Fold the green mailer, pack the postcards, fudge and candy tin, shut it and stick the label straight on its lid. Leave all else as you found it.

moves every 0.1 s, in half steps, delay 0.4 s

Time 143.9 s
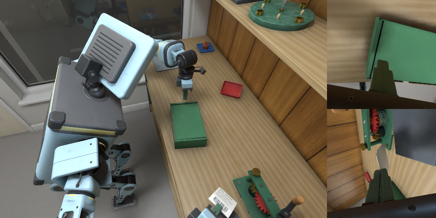C550 R535664284560556557459583462000e431650229 L520673408500599486505486401000e471636473

R483502619507468497500
R483504617509468497500
R483506617509466497500
R483506617511468496500
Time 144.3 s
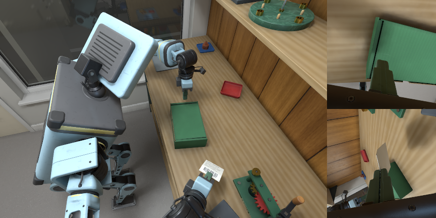C550 R532663309547552572471585457000e442649230 L520673408500599486505486401000e471636473

R484506615511468498500e587502540
R482508615511468498500e587502548
R482506615511468498500e590508559
R482510615511468498500e589518567
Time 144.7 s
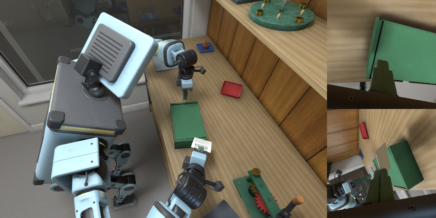C550 R528664335528547584484588456000e460650234 L520673408500599486505486401000e471636473

R483508607511472498500e578520567
R490504565508482499500
R497500522
hold
